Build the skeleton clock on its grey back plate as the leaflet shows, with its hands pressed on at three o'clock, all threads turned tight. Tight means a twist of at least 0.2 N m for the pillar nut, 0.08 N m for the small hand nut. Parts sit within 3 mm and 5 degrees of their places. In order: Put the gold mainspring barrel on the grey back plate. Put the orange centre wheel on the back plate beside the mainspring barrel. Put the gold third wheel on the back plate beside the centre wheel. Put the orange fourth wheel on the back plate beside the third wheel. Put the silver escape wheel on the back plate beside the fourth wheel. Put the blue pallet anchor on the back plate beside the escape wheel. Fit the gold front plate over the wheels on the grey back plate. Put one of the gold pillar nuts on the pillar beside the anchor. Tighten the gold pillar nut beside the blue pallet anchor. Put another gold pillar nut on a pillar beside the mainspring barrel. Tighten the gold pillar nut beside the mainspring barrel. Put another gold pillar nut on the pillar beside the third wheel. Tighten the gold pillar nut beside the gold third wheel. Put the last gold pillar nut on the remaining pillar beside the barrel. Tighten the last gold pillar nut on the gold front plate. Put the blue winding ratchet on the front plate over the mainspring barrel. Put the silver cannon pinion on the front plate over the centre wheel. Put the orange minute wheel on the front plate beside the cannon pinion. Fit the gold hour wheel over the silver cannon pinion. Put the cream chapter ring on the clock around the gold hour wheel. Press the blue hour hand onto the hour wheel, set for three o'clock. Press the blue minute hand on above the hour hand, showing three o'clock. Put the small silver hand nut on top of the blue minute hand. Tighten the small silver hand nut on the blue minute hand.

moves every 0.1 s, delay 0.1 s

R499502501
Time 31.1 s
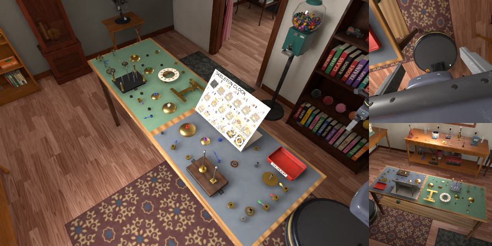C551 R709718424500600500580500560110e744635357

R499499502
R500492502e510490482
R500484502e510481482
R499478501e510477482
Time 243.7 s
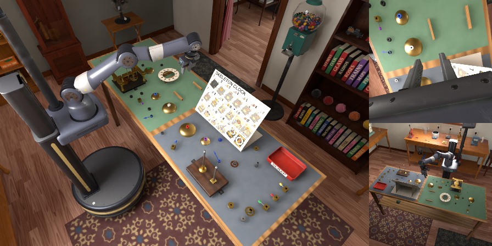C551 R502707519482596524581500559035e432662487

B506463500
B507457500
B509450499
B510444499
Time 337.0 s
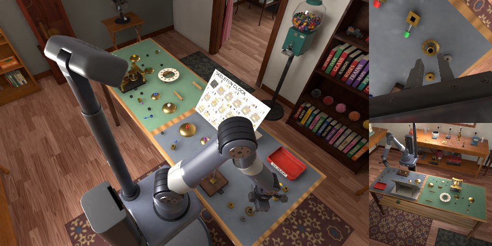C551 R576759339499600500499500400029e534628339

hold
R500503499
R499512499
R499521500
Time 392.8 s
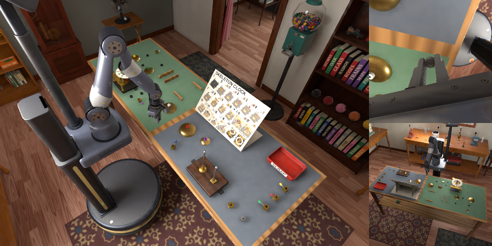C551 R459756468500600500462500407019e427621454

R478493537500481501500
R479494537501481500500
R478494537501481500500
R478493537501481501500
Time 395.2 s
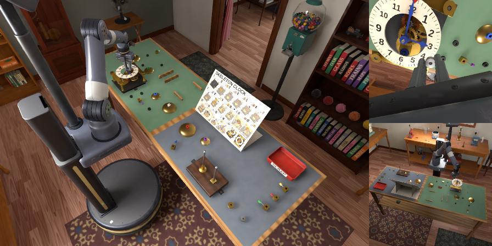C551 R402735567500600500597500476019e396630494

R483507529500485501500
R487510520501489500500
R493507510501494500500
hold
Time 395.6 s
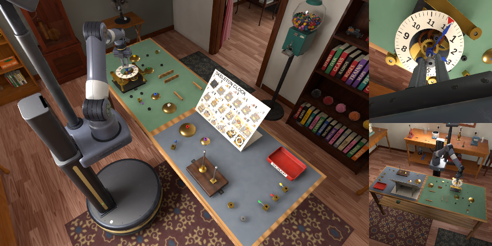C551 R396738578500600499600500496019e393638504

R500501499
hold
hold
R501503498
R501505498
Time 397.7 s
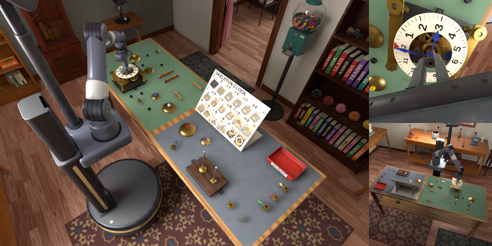C551 R396742578500600501455501411019e393639505

R500502499501556500500
R500501499501553500500
R500501499501533500500
R500501499500513500500
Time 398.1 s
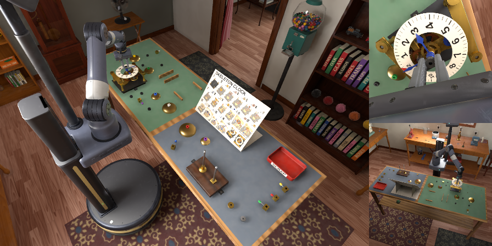C551 R396742578500600501404501471019e393639505

hold
hold
R500501499500478500510
R500501499500455500508
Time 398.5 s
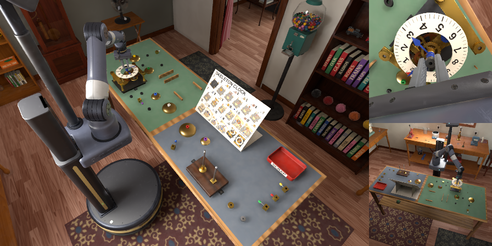C551 R396742578500600500402500482019e393640505

R500501499500447500500
R500501499500445500500
R500500499500445500500
R500500499500445500500
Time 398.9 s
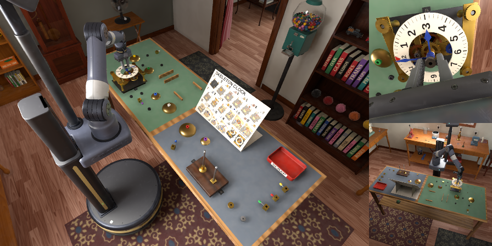C551 R396742579500600501438501422027e393640505

R500500499500446500500
R500500499500446500500
R500500498500445500500
R500501498500446500500
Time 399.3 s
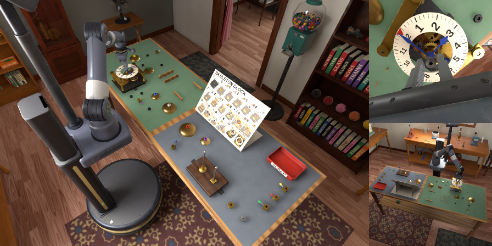C551 R396742579500600501514501401027e393640505

R500501499500445500500
R500500499500446500500
R500500499500446500500
R500500498500447499500
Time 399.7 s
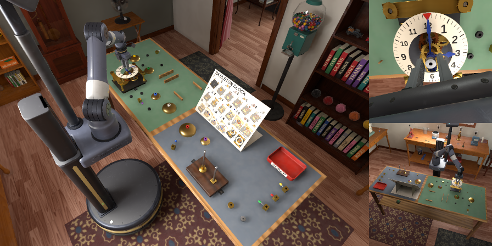C551 R396742579500600501582501442027e393640505

R500501498500445499500
R500500499500445500500
R500500499499447500500
R500500499500446500500
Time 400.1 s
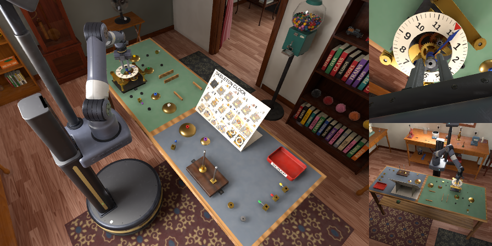C551 R396742578500600501598500519027e393640505

R500501499500445500500
R500501498500446499500
R500500498500446499500
R500500499500446500500
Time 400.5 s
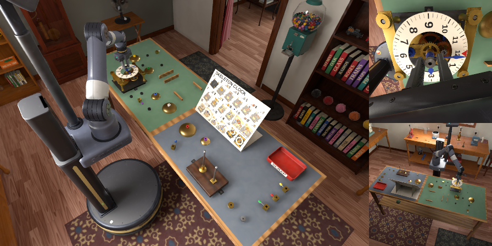C551 R396742578500600500555500584027e393640505

R500500499500446500500
R500501499500446500500
R500500499500446500500
R500500499500453500483
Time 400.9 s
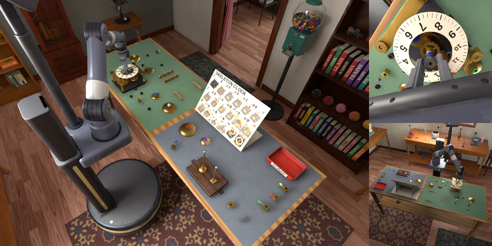C551 R396742579500600500477500597027e393640505

R500500498500491500500
R500500498500532500500
R500501499500552500500
R500500499500556500500
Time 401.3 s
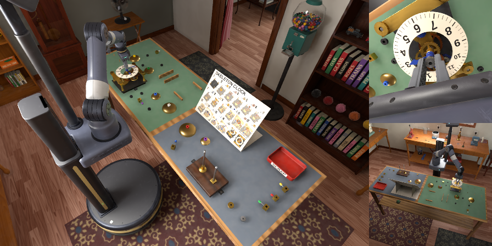C551 R396742579500600500462500593019e393640505

R500500499501557500500
R499500499501555500500
R499500499500555500500
R500500499500556500500
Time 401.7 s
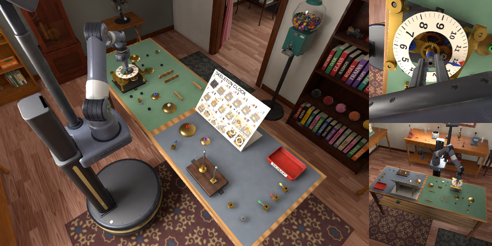C551 R396742578500600500543500590019e393640505

R500500499501556500500
R500500499501556500500
R500500499501556500500
R500500499501557500500
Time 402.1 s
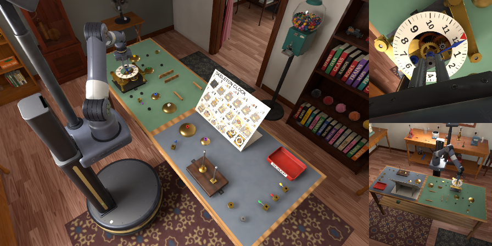C551 R396742578500600500595500530019e393640505

R500500500501556500500
R500500500500556500500
R500500500501555500500
R500500499501555500500
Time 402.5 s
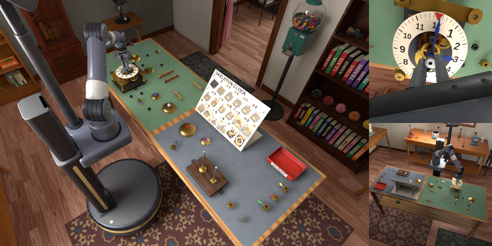C551 R396742578500600500586500449019e393640506

R500500499501555500500
R500500499501556500500
R501500499501557500500
R501500499501556500500
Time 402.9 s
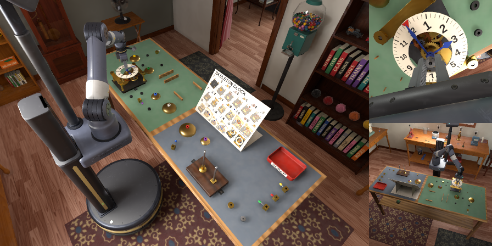C551 R396742578500600500521500402019e393640505

R501500499501556500500
R501500499501548500510
R500500499501510500508
R500500499500469500500
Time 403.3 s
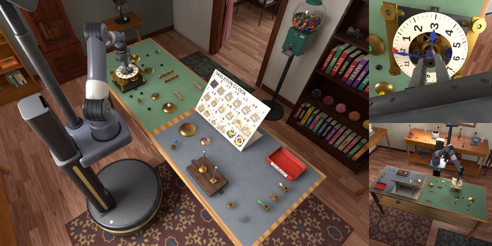C551 R396742579500600501445500416023e393640505

R499500498500448499500
R500501498500444499500
R500500499500444500500
R500501499500444500500
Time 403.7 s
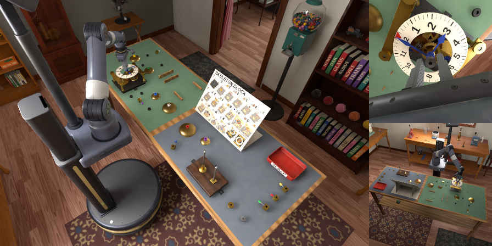C551 R396742578500600501503501400027e393639505

R500501499500445500500
R500500498500444500500
R500500498499444500500
R500500499500444500500
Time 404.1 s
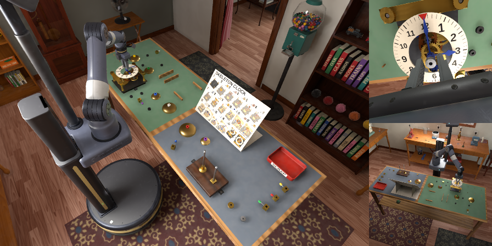C551 R396742579500600501576501435027e393640505

R500501499500444500500
R500500499500445499500
R500500499500444499500
R500500499500444500500
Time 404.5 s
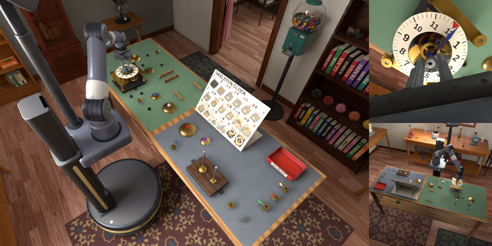C551 R396742579500600500599500512027e393640505

R500500498500444500500
R500500498500445500500
R500500499500445500500
R500501499500444499500
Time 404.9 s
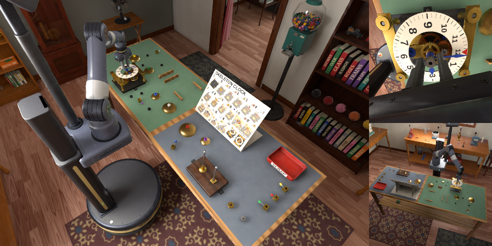C551 R396742578500600500558500582027e393640505

R500501499500445499500
R500500499500444500500
R500500499500445500500
R500500498500447500500
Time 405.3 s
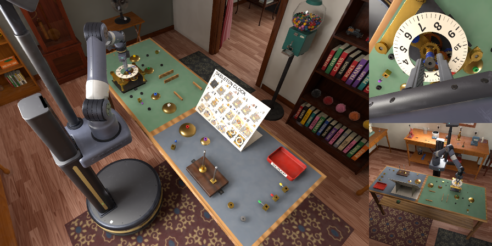C551 R396742579500600501479500598027e393640505

R500500498500467500500
R500500499500488500500
R500501499
hold
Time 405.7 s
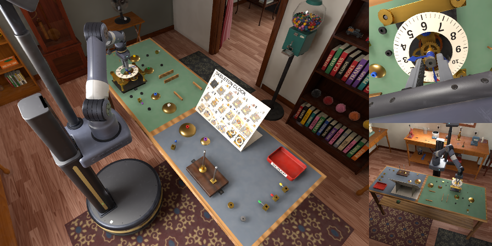C551 R396742579500600501434500575027e393640505

hold
hold
R500500498
R500499498
hold
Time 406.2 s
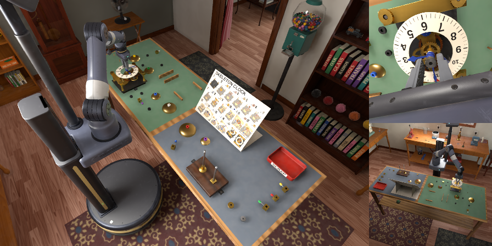C551 R396742578500600501434500575027e393640505

hold
hold
R500501498500523500483
R500501498500546500500
R499500499500555500500
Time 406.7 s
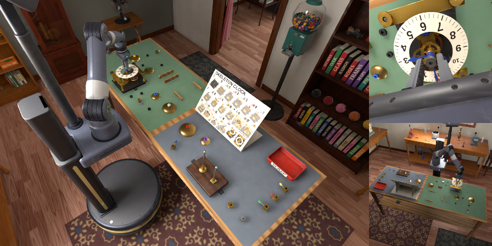C551 R396742578500600500445500583027e393639505

R500500498500556500500
R500500498500555500500
R500500498500556500500
R500500498500556500500
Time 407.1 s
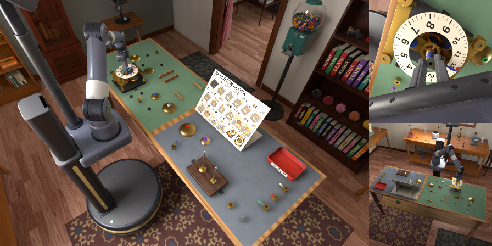C551 R396742578500600500523500597019e393640505

R500500498500556500500
R500500498500556500500
R500500498500556500500
R500500498501556500500
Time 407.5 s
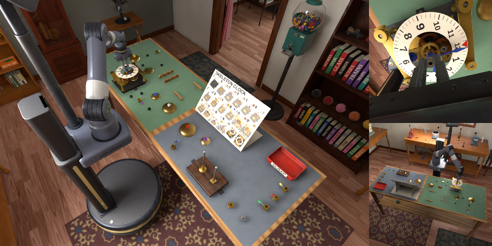C551 R396742579500600500587500549019e393640505

R500500498501556500500
R500500498500556500500
R500500498500556500500
R500500498500556500500
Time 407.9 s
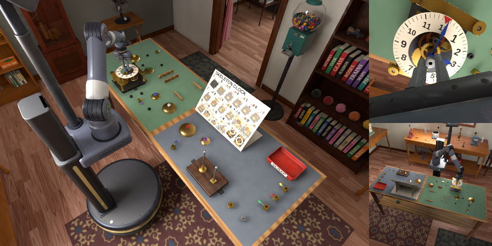C551 R396742579500600500595500468019e393640505

R500500498500556500500
R500500498501555500500
R500500498501556500500
R499500498501557500500
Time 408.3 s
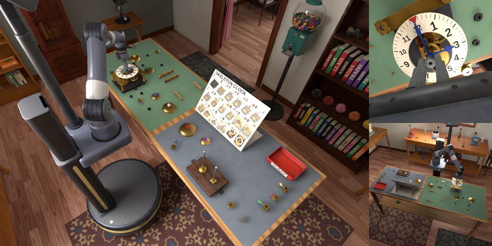C551 R396742578500600501541500409019e393640505

R499500498501556500500
R499499498501556501500
R500499498501548501510
R500499498500510500508
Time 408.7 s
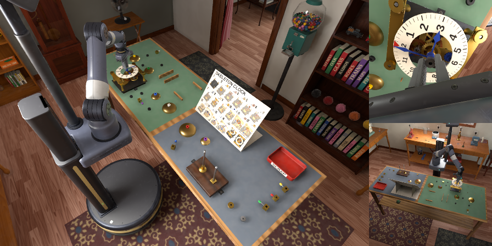C551 R396742578500600501459501409019e393639505

R500500498500469500500
R499501499500448500500
R500501499500444500500
R500500499500443500500
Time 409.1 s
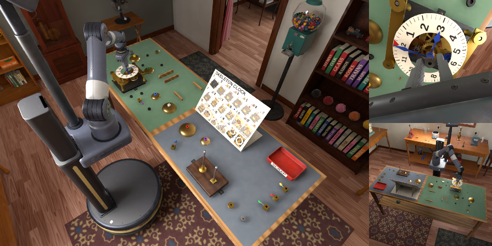C551 R396742578500600501482501402027e393639505

R500500499500444500500
R500500499500445500500
R500500499500444500500
R500500499500444500500
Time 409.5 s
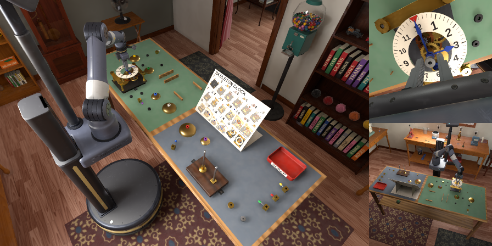C551 R396742578500600500561501421027e393639505

R500501498500444500500
R500501498500444500500
R500500499500444499500
R500500499500444499500
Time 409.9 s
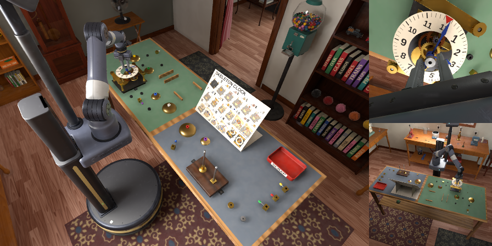C551 R396742578500600500600501492027e393639505

R499500499500444500500
R500500498500444500500
R500500499500445500500
R500501499500444500500
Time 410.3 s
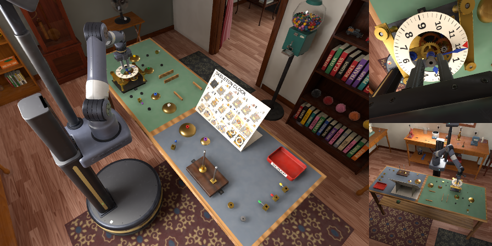C551 R396742578500600500573500568027e393639505

R500501499500444500500
R500500498500445499500
R500500498500444499500
R500500499500445500500
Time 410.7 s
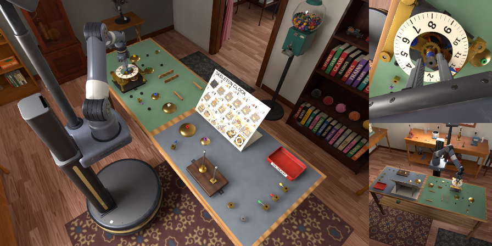C551 R396742578500600500499500600027e393639505

R500500499500452500483
R500500499500490500500
R500500499500531500500
R500501498500552500500
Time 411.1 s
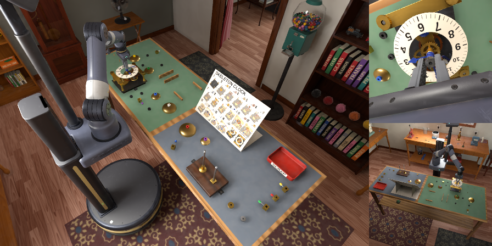C551 R396742578500600501447500585019e393639505

R500501498500556500500
R500501498500557500500
R500500498500556500500
R500500498501556500500
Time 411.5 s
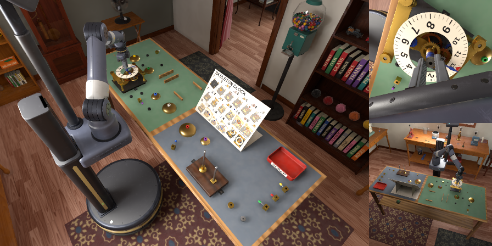C551 R396742578500600500523500597019e393640505

R500500498501556500500
R500500498500556500500
R500500498500555500500
R500500498501556500500
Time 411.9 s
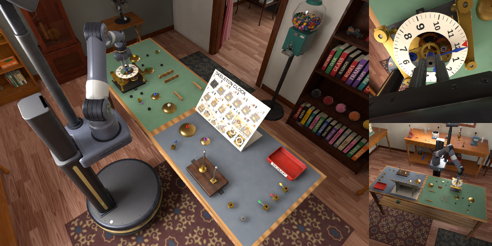C551 R396742579500600500587500549019e393640505

R500500497501556500500
R500500497500556500500
R500500497500556501500
R500500498500556501500
